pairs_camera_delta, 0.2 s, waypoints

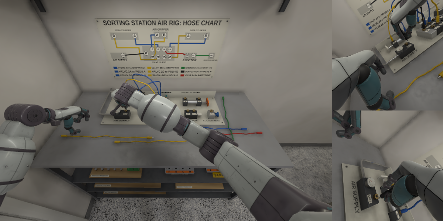R -258 -37 819, 7 41 91, -71 -62 33, 0, tips 18 47 153, 37 67 156, 8 60 152. L -453 82 717, 8 68 73, -18 73 -66, 35, tips 23 -20 140, 23 -96 141, 8 -54 93. Base. Head 0 45. Camera 665, 0 -71 -71

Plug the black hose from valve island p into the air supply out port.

R: position x=+0 y=-1 z=+1 rotation rx=+0.5 ry=-0.2 rz=+0.0 thumb thumb_x=+6 thumb_y=+21 thumb_z=-7 index index_x=-5 index_y=-14 index_z=-6 middle middle_x=+0 middle_y=-6 middle_z=-3 | L: position x=-12 y=+9 z=+6 rotation rx=+0.7 ry=-3.4 rz=+1.9 grip=+1 thumb thumb_x=-1 thumb_y=+1 thumb_z=+0 index index_x=+0 index_y=+0 index_z=+0 middle middle_x=+0 middle_y=+0 middle_z=+0 | base forward=+0 left=+0 turn_left=+0.0
